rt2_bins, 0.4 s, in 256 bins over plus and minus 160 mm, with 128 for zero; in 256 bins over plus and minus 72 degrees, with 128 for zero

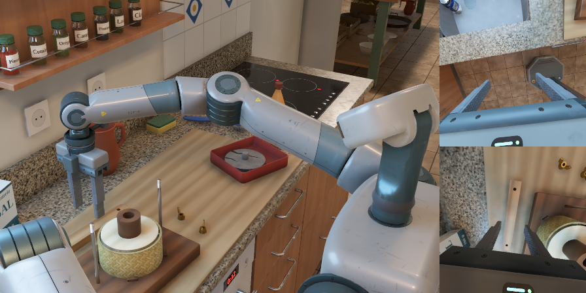R 755 -32 1015, -1 0 -100, -100 9 1, 65. L 329 475 1152, 0 0 -100, 0 -100 0, 128. Base. Camera -48 758 1779, 43 -77 -48, -87 -50 2

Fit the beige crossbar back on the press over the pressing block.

0 130 127 108 128 128 128 127 128 128 128 128 128 128 0 128 128 128
